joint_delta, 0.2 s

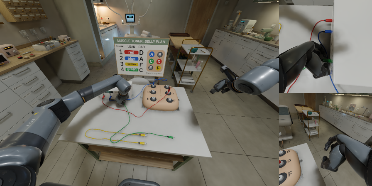R joints 93 107 -92 113 -112 52 -83, 577 -363 258, 38 27 -89, 64 -76 4, 9, tips 17 28 108, 26 64 108, 6 43 75, -13 40 66. L joints 57 46 -57 74 -128 84 -15, 660 188 37, 56 -27 -78, 36 -78 52, 9, tips 17 -29 108, 26 -64 109, 6 -43 75, -13 -41 66. Torso joints 573. Base. Head 6 42. Camera 133 8 594, 74 8 -67, 10 -99 0

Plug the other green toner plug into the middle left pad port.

R500501500501500500500500t500500500i500499500m500500500r500500499 L502535505546513513485501t500501500i500500500m500500500r500500499 B500500500
